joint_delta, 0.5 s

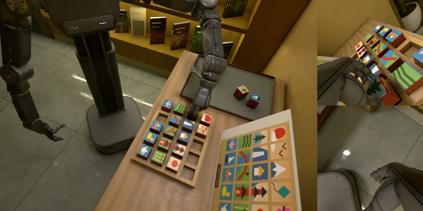R joints 5 32 -57 28 107 -33 10, 179 -331 549, -40 68 -61, 43 -45 -78, 81, tips 13 -10 103, 18 89 104, 3 90 105, -11 90 102, -24 88 86. L joints 63 67 -81 90 100 -41 -33, 531 320 952, 0 0 -100, -71 71 0, 39, tips 13 -13 105, 20 -65 106, 5 -65 105, -9 -36 47, -18 -35 43. Torso joints 816. Base. Camera 888 -24 1608, -53 25 -81, 37 93 4

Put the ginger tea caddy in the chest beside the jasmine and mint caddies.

Rt500500500i500500500r500500500 L491495500492501508493485t501483497i499508499m500508498r500500500l500500500
